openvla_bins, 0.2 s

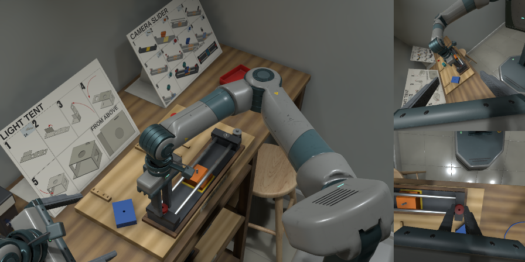R -95 212 1336, 0 72 70, -60 56 -57, 27. L -214 197 986, 41 -2 91, 55 80 -23, 128. Base. Camera 1983, 0 -72 -70

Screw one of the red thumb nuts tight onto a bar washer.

128 128 128 128 189 187 0 128 128 128 128 128 128 255 128 128 128
